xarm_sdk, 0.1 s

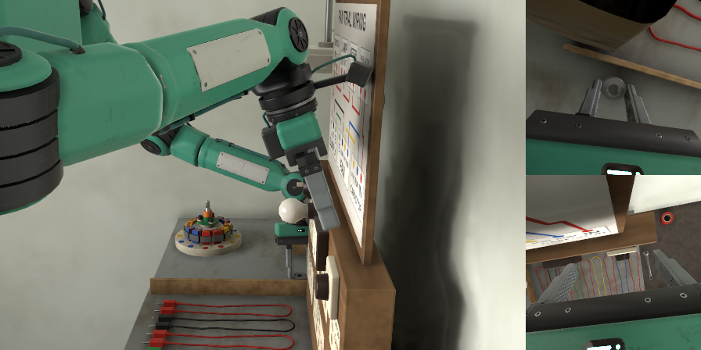R 574 -248 409, 35 0 -94, 0 -100 0, 110. L 580 281 36, 3 -24 -97, -99 -11 0, 34. Base. Camera 502 -928 653, -1 96 -30, 100 1 1
right.set_servo_cartesian([574.0, -247.5, 408.8, -179.9, -20.2, 0.0])
right.set_gripper_position(850)
left.set_servo_cartesian([580.4, 281.1, 36.0, -179.8, -13.7, -83.7])
left.set_gripper_position(263)
base.move(0.0, 0.0, 0.0)

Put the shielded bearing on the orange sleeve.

right.set_servo_cartesian([573.4, -247.2, 409.2, -180.0, -20.3, 0.0])
left.set_servo_cartesian([546.2, 317.4, 78.2, -180.2, -14.3, -83.6])
left.set_gripper_position(177)
